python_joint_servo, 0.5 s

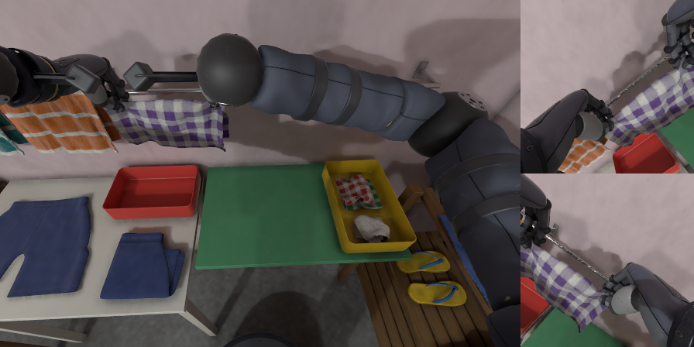R joints 87 10 -73 108 34 -93 78, 539 91 1257, 34 14 -93, 92 15 36, 0, tips 16 42 124, 22 54 126, 3 52 126, -12 49 120, -28 52 109. L joints 121 74 -107 128 58 -59 59, 530 276 1257, 34 -3 -94, -94 8 -34, 0, tips 15 -43 123, 22 -55 125, 4 -55 125, -12 -50 121, -28 -52 109. Torso joints 820. Base. Head 0 50. Camera 127 0 1527, 64 0 -77, 0 -100 0
right.servo_j([1.517, 0.177, -1.271, 1.882, 0.596, -1.630, 1.360])
right.gripper.move(0.000)
right.move_thumb(0.016, 0.042, 0.124)
right.move_index(0.022, 0.054, 0.126)
right.move_middle(0.003, 0.052, 0.126)
right.move_ring(-0.012, 0.049, 0.120)
right.move_little(-0.028, 0.052, 0.109)
left.servo_j([2.116, 1.299, -1.868, 2.226, 1.020, -1.038, 1.029])
left.gripper.move(0.000)
left.move_thumb(0.015, -0.043, 0.123)
left.move_index(0.022, -0.055, 0.125)
left.move_middle(0.004, -0.055, 0.125)
left.move_ring(-0.012, -0.050, 0.121)
left.move_little(-0.028, -0.052, 0.109)
torso.move(0.820)
base.move(0.000, 0.000, 0.000)
head.move(0.000, 0.874)

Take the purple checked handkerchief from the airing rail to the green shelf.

right.servo_j([1.449, 0.326, -1.298, 2.089, 0.621, -1.677, 1.397])
right.move_thumb(0.017, 0.057, 0.118)
right.move_index(0.020, 0.043, 0.122)
right.move_middle(0.004, 0.047, 0.124)
right.move_little(-0.028, 0.051, 0.109)
left.servo_j([2.034, 1.219, -1.888, 2.378, 0.874, -1.118, 1.277])
left.move_thumb(0.017, -0.056, 0.118)
left.move_index(0.021, -0.045, 0.121)
left.move_middle(0.004, -0.051, 0.124)
torso.move(0.819)
head.move(0.002, 0.874)
